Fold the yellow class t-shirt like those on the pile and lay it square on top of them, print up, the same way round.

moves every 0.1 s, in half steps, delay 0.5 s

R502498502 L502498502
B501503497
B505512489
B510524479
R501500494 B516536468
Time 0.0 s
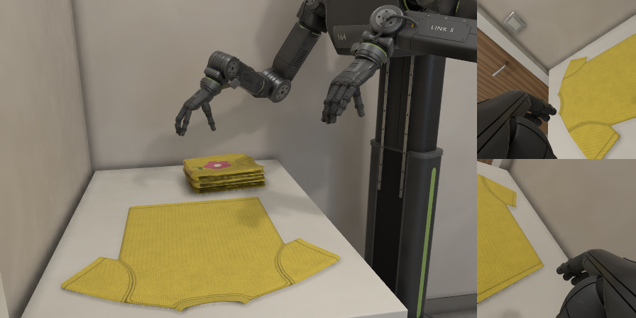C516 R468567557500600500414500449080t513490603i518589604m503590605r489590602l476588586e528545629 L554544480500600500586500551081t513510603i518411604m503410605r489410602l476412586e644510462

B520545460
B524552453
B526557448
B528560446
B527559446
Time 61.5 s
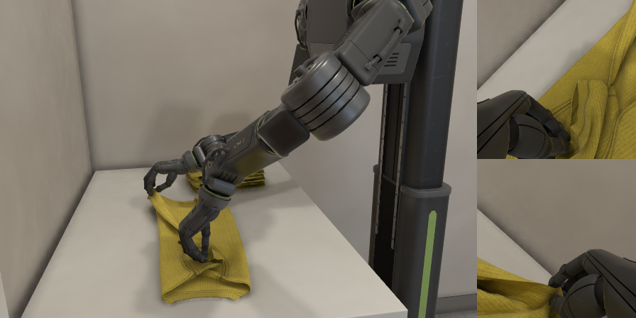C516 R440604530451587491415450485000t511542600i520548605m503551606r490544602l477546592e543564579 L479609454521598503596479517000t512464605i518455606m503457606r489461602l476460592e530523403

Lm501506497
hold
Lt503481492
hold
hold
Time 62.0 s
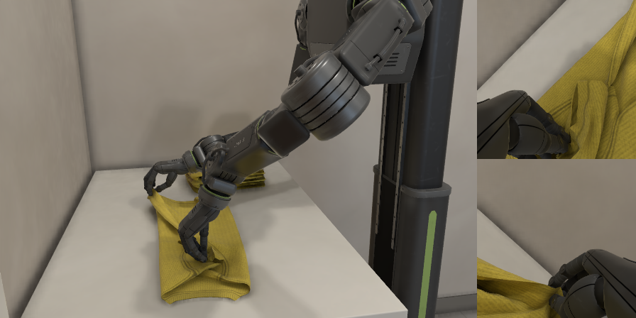C516 R440604530451587491415450485000t511542600i520548605m503551605r490544602l477546592e543564579 L479609454521598503596479517000t512461605i519459605m503460605r489462602l476460592e530523403

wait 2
L506492501499500504500
L508484502498500508500
L510478502499500512500
L512476503499500512500
L512476503499500514500
L512476501497500514500
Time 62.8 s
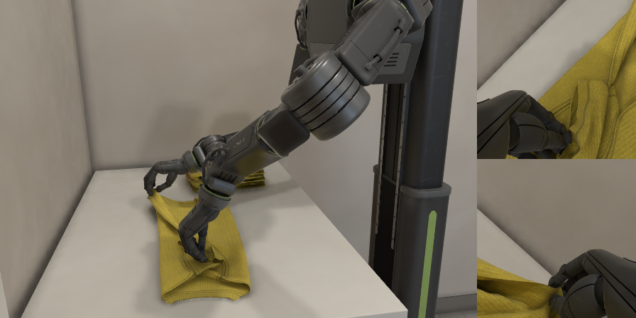C516 R440604530451587491415450485000t511542600i520548605m503551605r490544602l477546592e543564579 L479609454521598503596479517000t512458604i521459605m504460606r489462602l476460592e530523403

L516478504496500516500
L521480505496500516500
L526484504498500518500
L528484504498500518500e521502490
L530484505497500520500t500503501i497500500m500499500r500496500l501497500e521502490
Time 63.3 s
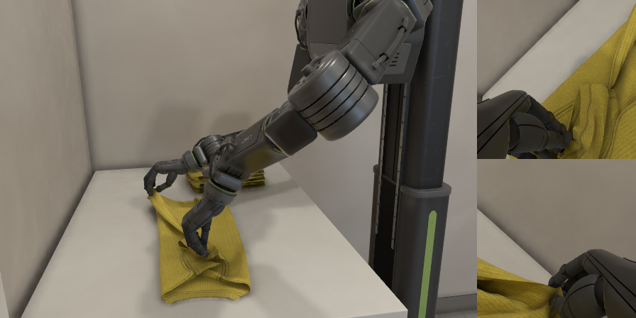C516 R440604530451587491415450485000t511542600i520548605m503551605r490544602l477546592e543564579 L480606454513599502598487517000t512458604i521459605m504460606r489462602l476460592e533522400

L527484506496500518500t500505500l501496500
L521488505497500514500l500497500
hold
Lt500500499
Lt501498499
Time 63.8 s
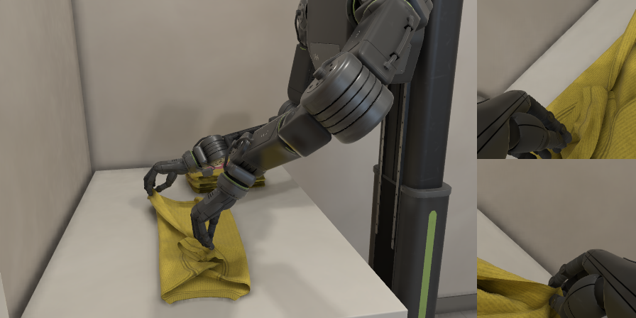C516 R440604530451587491415450485000t511542600i520548605m503551605r490544602l477546592e543564579 L483603455503600501598497517000t512458604i521459605m504460606r489462602l476460592e537523398

Lt501497499i500502499
Lm499500499
Lt501497499
Lt501496499
L499500504500498498500t501497499l500499500
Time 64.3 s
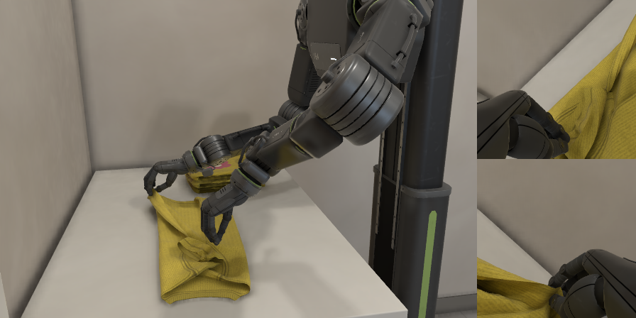C516 R440604530451587491415450485000t511542600i520548605m503551605r490544602l477546592e543564579 L487600455495600499598505517000t512463604i518457606m504459606r489458602l477457592e539523397

L490500506501496494500t500501499i500499500m500498500r500498500l500497500
L481498510504494491500t500506500i501496500m500496500r500496500l500496500
L476498515505492489500t500512501i500490501m500491501r500493500l501494500
L474498517505490487500t500508501i501495500m500495501r500495500l500496500
L474498517503490486500t500509500i499492500m501491500r500492500l500493500
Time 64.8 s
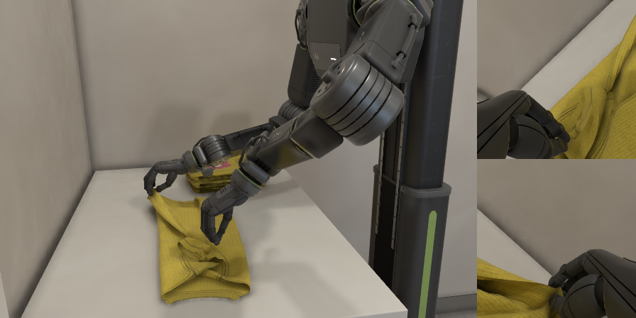C516 R440604530451587491415450485000t511542600i520548605m503551605r490544602l477546592e543564579 L487600455495600499598505517000t511462604i518457606m503458605r489458602l477457592e539523398

L474498517503490486500t501503500i499497500m501496500r500496500
L474498515503490486500t501507500i499492500m500492500r500492500l500493500
L474498517506490485500t501503500i500497500m500497500r500496500
L472496514506490485500t501507501i499494500m500493500r500492500l500492500
L472496516506490485500t501503501i499498500m500497500r500497500l500496500
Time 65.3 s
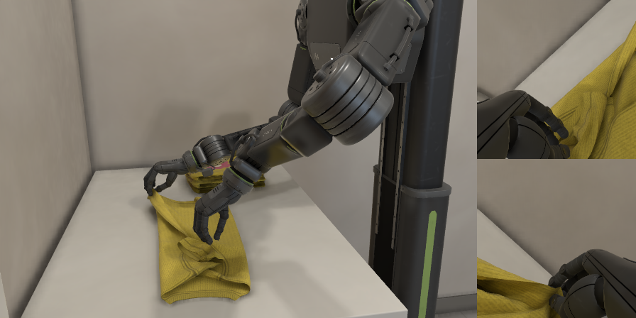C516 R440604530451587491415450485000t511542600i520548605m503551605r490544602l477546592e543564579 L484601457501600501598499521008t511471604i519450606m502451605r489452602l477451592e536523399

L472498514503490486500t500507500i499494499m500493500r500493500l500493500
L472498516503490486500t500502500i500498500m500498500r500498500l500498500
L474498515503490486500t500507500i500493500m500493500r500493500l500493500
L474498517505490487500t500502500i500498500m500498500r500498500l500498500
L474498515505490487500t500507500i500493500m500493500r500493500l500493500e470494524
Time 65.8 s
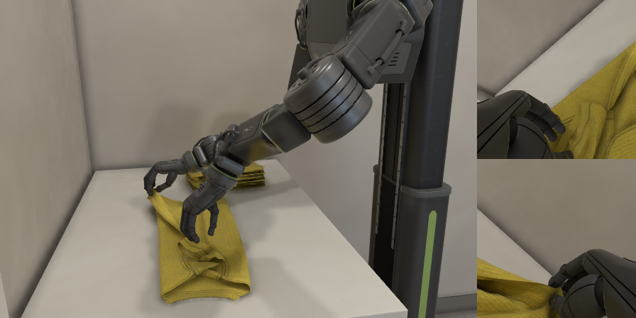C516 R440604530451587491415450485000t511542600i520548605m503551605r490544602l477546592e543564579 L478601460510599504596489527022t512478604i518443606m503444605r489443602l477442592e530524403

L474498515505490487500t500502500i500498500m500498500r500498500l500498500
L474498515506490485500t500507500i500493500m500493500r500493500l500493500
L476500515505492487500t500502500i500498500m500498500r500498500l501498500
L483508511505494489500t500507500i500493500m500494500r500494500l501496500
L490514508504494491500t500503500i500498500m500498500r500498500
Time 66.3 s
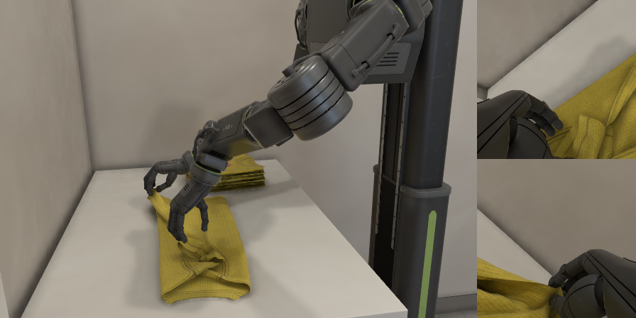C516 R440604530451587491415450485000t511542600i520548605m503551605r490544602l477546592e543564579 L473600463520598508592478534036t513485605i517436605m503436605r489435602l476434592e524524409

L495520505504496491500t500506500i500494500m500494500r500494500l500496499
L497522503504496491500i500497500m500497500r500497500l500497499
L500524502504496491500t500505500i500495500m500495500r500495500l500495498
L500524502504496491500t500504500i500496500m500496500r500496500
L500522502504496493500t500504500i500496500m500496500r500496500l500496499
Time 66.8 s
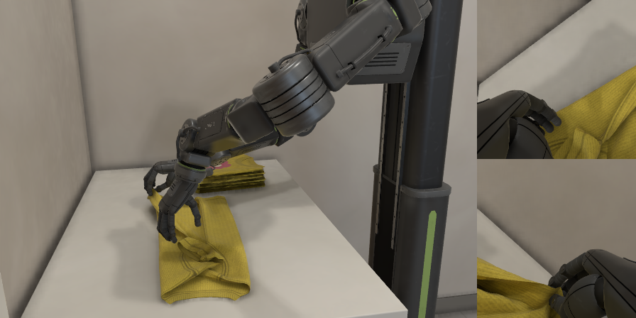C516 R440604530451587491415450485000t511542600i520548605m503551605r490544602l477546592e543564579 L468601465528595513587469538048t512491605i517430606m503430605r489430602l477428592e520523412

L503520503504498493500
L511512505
L521506507
L529502509
L531500509
